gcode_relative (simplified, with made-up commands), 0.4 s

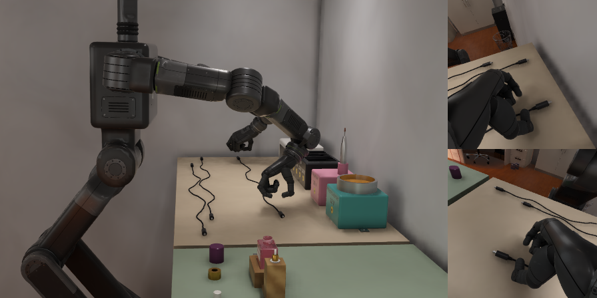R 448 -151 42, 4 -40 -91, -99 -10 0, 15, tips 17 26 106, 17 68 108, 6 44 74, -10 40 66, -21 39 60. L 376 564 42, -5 40 -91, 99 12 0, 15, tips 17 -26 107, 17 -68 108, 6 -43 74, -10 -40 66, -22 -39 60. Base. Camera 248 -1657 484, 3 98 -19, 100 -3 1

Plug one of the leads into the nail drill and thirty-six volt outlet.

T1 G91 G1 X1.7 Y-7.3 Z-6.9 A0.0 B0.0 C0.0 S15.0
T2 G91 G1 X0.0 Y7.4 Z-6.6 A0.0 B0.0 C0.0 S14.5
